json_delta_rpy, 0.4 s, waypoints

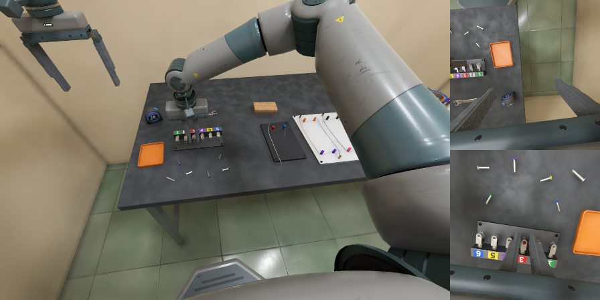R 620 5 50, 5 -1 -100, 7 100 0, 19. L 688 270 273, 0 0 -100, 0 100 0, 128. Camera 132 -15 546, 63 -14 -77, -21 -98 0

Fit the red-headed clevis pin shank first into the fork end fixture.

{"right": {"position": {"x": 0.2, "y": 0.1, "z": 6.2}, "rotation": {"roll": -0.2, "pitch": -0.4, "yaw": 0.0}, "grip": 0.20}, "left": {"position": {"x": 0.0, "y": -0.1, "z": 0.0}, "rotation": {"roll": 0.1, "pitch": -0.1, "yaw": 0.0}}}
